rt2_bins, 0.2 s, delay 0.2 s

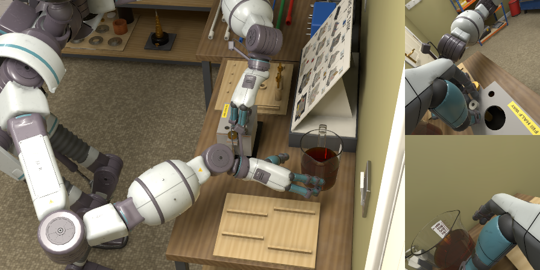R 878 -229 942, 58 65 -49, 75 -67 0, 116, tips 22 -11 153, 30 126 155, 6 126 154. L 696 -95 982, -3 -5 -100, 17 98 -6, 23, tips 21 -36 153, 34 -80 155, 9 -80 154. Base. Camera 934 -1412 2238, -19 69 -70, 98 20 -7

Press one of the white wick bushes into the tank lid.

0 128 128 128 128 128 128 5 128 128 128 128 128 128 128 128 128 128 118 134 115 129 143 205 128 128 128 128 128 128 128 128 128 128 128 128
